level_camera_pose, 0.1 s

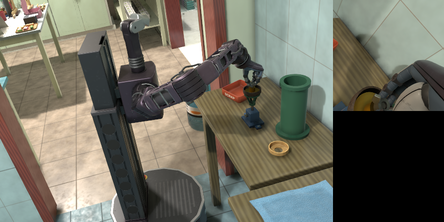R 246 667 1199, 0 100 0, 90 0 43, 12, tips 13 24 104, 19 49 105, 5 49 105, -8 35 49, -18 35 43. Base. Camera 856, -8 53 85, 99 15 0
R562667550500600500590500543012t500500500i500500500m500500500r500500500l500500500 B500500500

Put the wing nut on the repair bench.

R561665550500600500584500554000t501516495i498491497m500491496
